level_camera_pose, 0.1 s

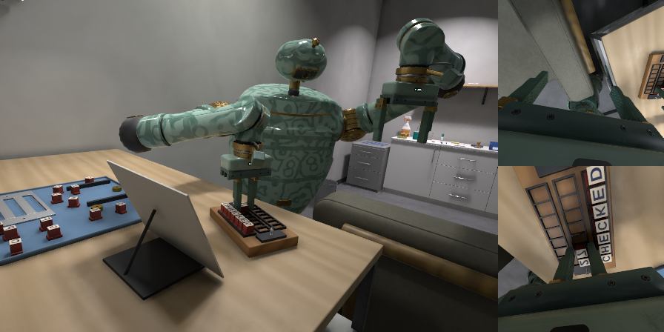R 5 252 623, 1 100 1, -88 1 -48, 25. L 359 69 645, 0 100 0, -98 0 -19, 110. Base. Camera 301, 2 24 97, 100 -6 0
R501563406501600501412501452025 L590517411500600500402500481110 B500500500

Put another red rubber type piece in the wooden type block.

R500559406501600501412501452025
